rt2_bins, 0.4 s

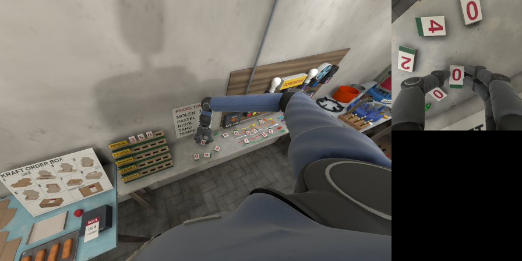R 687 -308 33, 1 2 -100, 58 82 2, 28, tips 0 -25 175, 15 25 178, -15 26 177. Base. Head -21 49. Camera 130 -36 884, 61 -23 -76, -36 -93 0

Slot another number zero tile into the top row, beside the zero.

0 126 156 156 179 117 88 232 128 128 128 128 128 128 128 128 128 128 128 128 128 128
